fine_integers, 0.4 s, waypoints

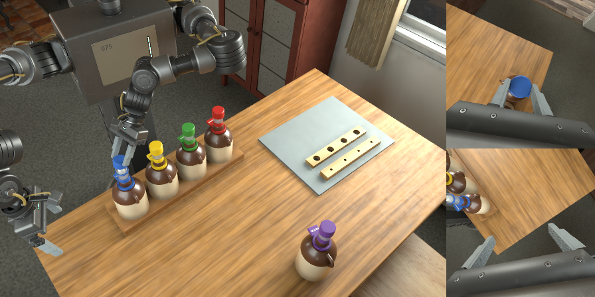R 601 -395 389, 6 25 -97, 97 -26 0, 110. L 396 -166 303, 20 -53 -82, -94 -35 0, 42. Base. Camera 1208 -290 1234, -55 34 -76, 52 85 0
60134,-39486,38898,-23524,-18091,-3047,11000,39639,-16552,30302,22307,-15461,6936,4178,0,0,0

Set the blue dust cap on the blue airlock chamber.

60113,-39453,38917,-23524,-18100,-3064,11000,39641,-16408,30202,22286,-15460,6925,3395,-8,0,-2
